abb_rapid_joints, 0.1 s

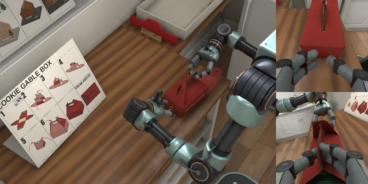R joints 4 -2 90 72 -96 13, 421 0 995, -9 96 -28, 98 5 -17, 0, tips 0 -11 145, 12 2 142, -12 6 145. L joints 1 22 97 74 -93 7, 419 173 952, -1 -79 -62, -100 1 0, 16, tips 0 17 146, 12 -16 147, -12 -16 147. Torso joints 833. Base. Camera -205 1026 2280, 44 -48 -76, -74 -67 0
T_ROB_R: MoveAbsJ [4.4,-2.1,90.1,72.3,-96.5,13.0], vmax, fine, tool0;
T_ROB_R: g_MoveTo 0.0;
T_ROB_R: Set_thumb [0.0,-11.4,144.5];
T_ROB_R: Set_index [11.5,1.6,141.6];
T_ROB_R: Set_middle [-11.5,6.1,145.3];
T_ROB_L: MoveAbsJ [0.6,22.4,97.0,74.5,-92.8,6.7], vmax, fine, tool0;
T_ROB_L: g_MoveTo 16.3;
T_ROB_L: Set_thumb [0.0,17.3,145.6];
T_ROB_L: Set_index [11.5,-15.9,146.8];
T_ROB_L: Set_middle [-11.5,-16.2,147.0];
Set_torso [833.0];
Set_base [0.0,0.0,0.0];

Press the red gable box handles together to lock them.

T_ROB_R: MoveAbsJ [4.3,-2.1,90.0,72.2,-96.4,13.0], vmax, fine, tool0;
T_ROB_R: g_MoveTo 0.3;
T_ROB_R: Set_thumb [0.0,7.9,135.3];
T_ROB_R: Set_index [11.5,-19.6,126.9];
T_ROB_R: Set_middle [-11.5,-7.7,138.5];
T_ROB_L: MoveAbsJ [0.6,22.4,97.1,74.2,-92.8,6.7], vmax, fine, tool0;
T_ROB_L: g_MoveTo 16.1;
T_ROB_L: Set_thumb [0.0,17.5,145.7];
T_ROB_L: Set_index [11.5,-15.6,146.8];
T_ROB_L: Set_middle [-11.5,-16.1,147.0];
